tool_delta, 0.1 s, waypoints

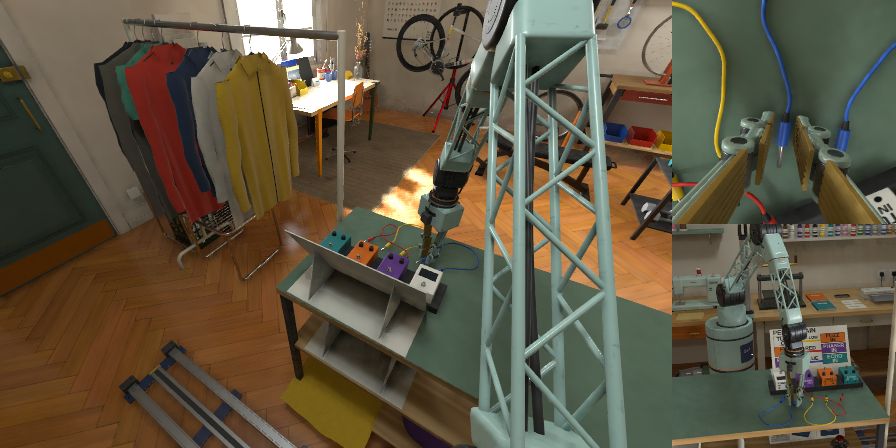R 339 750 762, 0 100 0, 41 0 -91, 24. Base. Camera 777, 0 62 78, 100 0 0

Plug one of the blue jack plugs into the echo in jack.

R500500500500500500476 B500500500
